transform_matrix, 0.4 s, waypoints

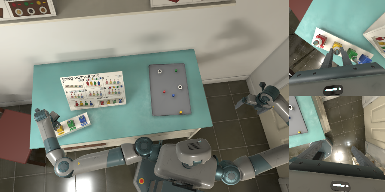R 481 -318 320, 0 0 -100, 0 -100 0, 128. L 89 861 103, 0 0 -100, 95 -30 0, 31. Base. Camera -121 212 1659, 36 8 -93, 27 -96 2
right matrix: 1.000 0.000 -0.002 0.481 0.000 -1.000 -0.001 -0.318 -0.002 0.001 -1.000 0.320; gripper: 0.128
left matrix: 0.298 0.955 0.005 0.089 0.955 -0.298 0.000 0.861 0.001 0.004 -1.000 0.103; gripper: 0.031
base: 0.000 0.000 0.000

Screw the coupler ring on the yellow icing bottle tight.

right matrix: 1.000 0.000 -0.001 0.480 0.000 -1.000 0.000 -0.319 -0.001 0.000 -1.000 0.319
left matrix: 0.304 0.953 0.002 0.089 0.953 -0.304 -0.002 0.861 -0.002 0.003 -1.000 0.104; gripper: 0.046
base: 0.000 0.000 0.001
